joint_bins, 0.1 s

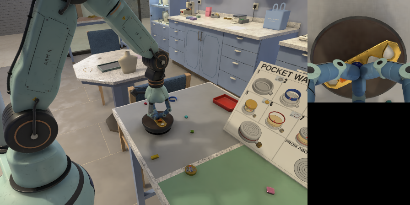R joints 7 17 118 2 38 -20, 400 -52 51, -1 0 -100, 98 20 -1, 1, tips 0 -7 133, 8 5 133, -7 4 133. Torso joints 280. Camera -71 -554 534, 58 64 -51, 72 -69 -5

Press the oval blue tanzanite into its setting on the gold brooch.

128 128 128 128 128 128 0 128 128 128 128 128 128 128 128 128 128
